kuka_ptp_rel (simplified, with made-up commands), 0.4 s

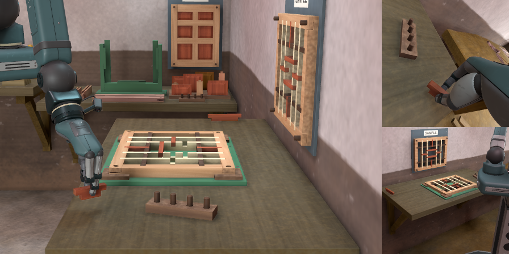R joints 99 51 111 -19 1, -13 -543 53, 1 0 -100, -18 -98 0, 0, tips 15 37 124, 16 58 125, 7 44 69. Torso joints 717. Base. Camera -569 -1422 413, 67 71 -22, 73 -69 1

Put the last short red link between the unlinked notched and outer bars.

PTP_REL {A1 -6.52, A2 -6.88, A3 6.91, A4 -0.68, A5 -4.84}
SET_middle({middle_x 0.1, middle_y 0.1, middle_z -3.0})
